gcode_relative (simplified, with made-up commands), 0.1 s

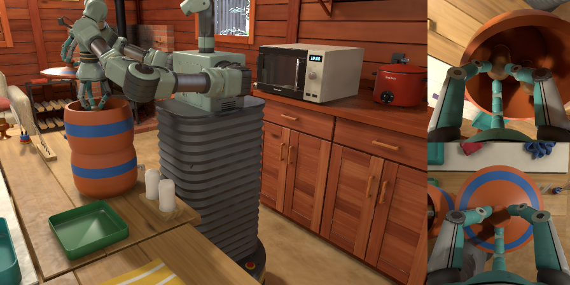R 475 -296 429, 54 2 -84, -39 -88 -27, 28, tips 0 -21 145, 21 13 146, -17 11 145. L 475 -39 302, 1 -8 -100, -87 49 -5, 29, tips 0 20 145, 22 -9 146, -18 -15 145. Base. Camera 794 1104 579, -55 -76 -35, -81 59 0

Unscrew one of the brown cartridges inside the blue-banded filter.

T1 G91 G1 X0.0 Y0.0 Z0.0 A0.0 B0.0 C0.0 S12.9
T2 G91 G1 X0.0 Y0.0 Z0.0 A0.0 B0.0 C0.0 S14.3
